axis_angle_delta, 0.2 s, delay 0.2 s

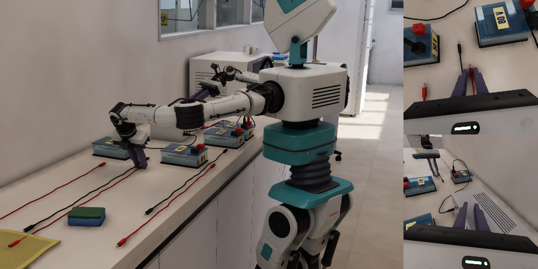R 621 66 1071, 14 86 -50, 99 -15 0, 20. L 391 495 936, 21 -45 -87, -90 -43 0, 20. Base. Camera -1060 1480 1538, 72 -64 -27, -66 -75 1

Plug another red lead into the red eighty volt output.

right position: 0.0 0.0 0.0
left position: 0.0 0.0 -0.1; rotation: -0.17 -0.09 -0.98 0.2; gripper: 0.0
base: 0.0 0.0 0.0
